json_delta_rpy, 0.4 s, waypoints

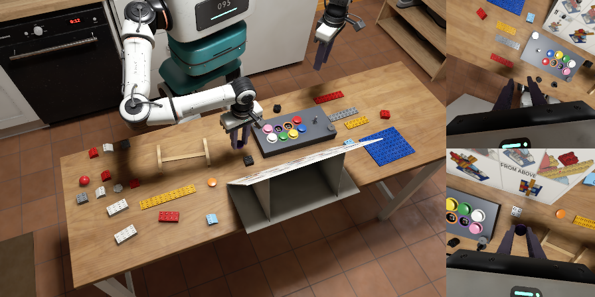R 414 -124 90, -1 -1 -100, -11 -99 1, 31. L 380 250 232, 0 0 -100, 30 -95 0, 37. Base. Camera 928 -543 1046, -46 31 -83, 57 82 -1

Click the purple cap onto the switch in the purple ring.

{"right": {"position": {"x": 4.4, "y": 139.1, "z": 5.0}, "rotation": {"roll": 0.2, "pitch": -0.4, "yaw": 23.7}, "grip": 0.00}, "left": {"position": {"x": 0.1, "y": 0.1, "z": 0.0}, "rotation": {"roll": -0.1, "pitch": 0.0, "yaw": 0.0}}, "base": {"forward": -0.2, "left": 0.0, "turn_left": 0.0}}
